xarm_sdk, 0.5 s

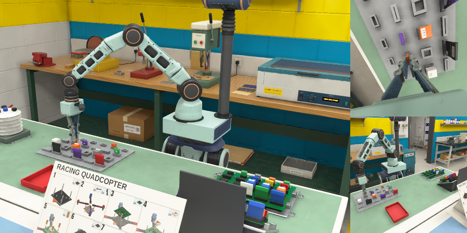R 354 -439 50, 0 1 -100, 100 2 0, 7. Base. Camera 1628 828 744, -83 -47 -32, -50 87 2
arm.set_servo_cartesian([354.3, -439.1, 50.0, -180.0, -0.4, 90.9])
arm.set_gripper_position(45)
base.move(0.0, 0.0, 0.0)

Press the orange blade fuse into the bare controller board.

arm.set_servo_cartesian([358.8, -407.7, 119.2, -180.0, -0.4, 90.9])
arm.set_gripper_position(0)
base.move(-0.1, 0.0, 0.0)
